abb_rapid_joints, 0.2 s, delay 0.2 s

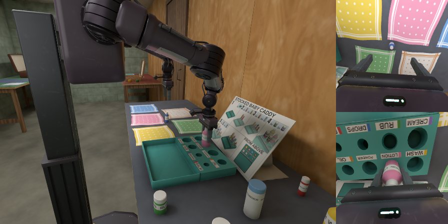R joints 69 10 -99 54 -68 -9 144, 540 -68 83, 0 0 -100, 18 98 0, 46. L joints 95 53 -118 75 -67 9 102, 531 400 202, 0 0 -100, 19 98 0, 110. Torso joints 862. Base. Camera 2 -699 493, 42 85 -32, 90 -44 1
T_ROB_R: MoveAbsJ [69.5,10.0,-98.6,53.6,-68.1,-9.4,143.9], vmax, fine, tool0;
T_ROB_R: g_MoveTo 45.6;
T_ROB_L: MoveAbsJ [95.2,53.3,-118.0,74.7,-67.4,9.2,101.8], vmax, fine, tool0;
T_ROB_L: g_MoveTo 110.0;
Set_torso [862.5];
Set_base [0.0,0.0,0.0];

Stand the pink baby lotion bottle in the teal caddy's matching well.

T_ROB_R: MoveAbsJ [69.3,9.6,-98.7,52.9,-67.9,-9.2,143.5], vmax, fine, tool0;
T_ROB_R: g_MoveTo 63.6;
T_ROB_L: MoveAbsJ [95.2,53.2,-118.0,74.5,-67.4,9.3,101.7], vmax, fine, tool0;
